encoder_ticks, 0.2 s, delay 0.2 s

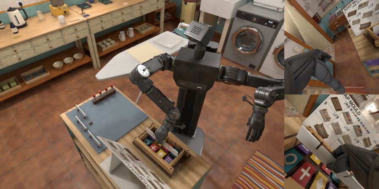R joints 109 16 -128 108 61 -73 119, 522 -74 930, 1 -7 -100, 93 -36 3, 0, tips 13 33 104, 21 46 105, 5 45 105, -9 35 48, -18 35 43. L joints 147 90 -124 130 81 -80 40, 418 343 1117, 0 0 -100, -100 0 0, 81, tips 13 10 103, 18 -89 104, 3 -90 105, -11 -90 102, -24 -88 86. Torso joints 725. Base. Camera 1139 77 1936, -66 -29 -70, -38 93 -2
3290,2235,597,3274,2744,1218,3407,0,13,33,104,21,46,105,5,45,105,-9,35,48,-18,35,43,3725,3073,643,3523,2974,1138,2506,81,13,10,103,18,-89,104,3,-90,105,-11,-90,102,-24,-88,86,725,0,0,2048

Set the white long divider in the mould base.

3276,2231,592,3267,2731,1220,3414,0,13,40,102,19,43,104,5,42,104,-9,35,48,-18,34,44,3725,3073,643,3523,2974,1138,2506,81,13,10,103,18,-89,104,3,-90,105,-11,-90,102,-24,-88,86,725,0,0,2048
